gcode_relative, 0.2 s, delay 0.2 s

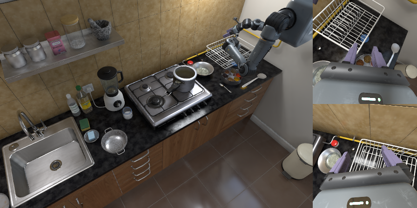R 601 -63 1162, 66 31 -68, 43 -91 0, 94. L 392 30 1139, 27 -66 -70, -93 -38 0, 44. Base. Camera -545 1468 2197, 55 -35 -76, -54 -84 -1

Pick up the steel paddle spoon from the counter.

M100 (base) -11.7 4.8 -1.2
